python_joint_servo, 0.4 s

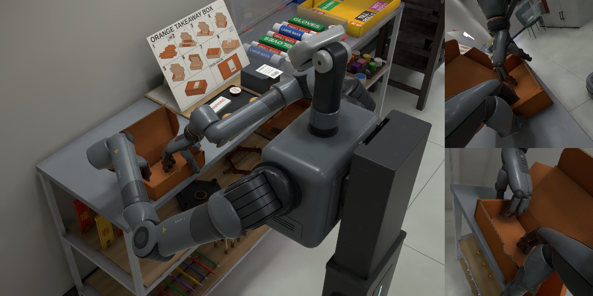R joints 54 49 -75 108 39 -57 58, 555 -47 823, -10 -2 -99, 91 39 -11, 84, tips 17 -9 123, 28 95 124, 6 89 124, -16 85 121. L joints 40 30 -31 81 75 -78 -54, 603 95 829, 1 0 -100, -5 100 0, 8, tips 17 -38 122, 25 -61 123, 6 -64 123, -14 -66 120. Torso joints 638. Base. Camera -379 866 2002, 49 -59 -65, -78 -62 -2
right.servo_j([0.936, 0.861, -1.313, 1.889, 0.688, -1.002, 1.012])
right.gripper.move(0.084)
right.move_thumb(0.017, -0.009, 0.123)
right.move_index(0.028, 0.095, 0.124)
right.move_middle(0.006, 0.089, 0.124)
right.move_ring(-0.016, 0.085, 0.121)
left.servo_j([0.702, 0.518, -0.542, 1.407, 1.305, -1.366, -0.944])
left.gripper.move(0.008)
left.move_thumb(0.017, -0.038, 0.122)
left.move_index(0.025, -0.061, 0.123)
left.move_middle(0.006, -0.064, 0.123)
left.move_ring(-0.014, -0.066, 0.120)
torso.move(0.638)
base.move(0.000, 0.000, 0.000)

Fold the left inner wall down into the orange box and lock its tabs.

right.servo_j([0.940, 0.851, -1.321, 1.863, 0.729, -1.006, 0.992])
right.gripper.move(0.080)
right.move_thumb(0.017, -0.007, 0.124)
right.move_index(0.028, 0.092, 0.125)
right.move_middle(0.006, 0.087, 0.125)
left.servo_j([0.714, 0.508, -0.549, 1.368, 1.302, -1.362, -0.952])
left.gripper.move(0.000)
left.move_thumb(0.022, -0.071, 0.103)
left.move_index(0.023, -0.042, 0.115)
left.move_middle(0.006, -0.054, 0.119)
left.move_ring(-0.014, -0.060, 0.119)
torso.move(0.637)
base.move(0.000, 0.000, 0.001)
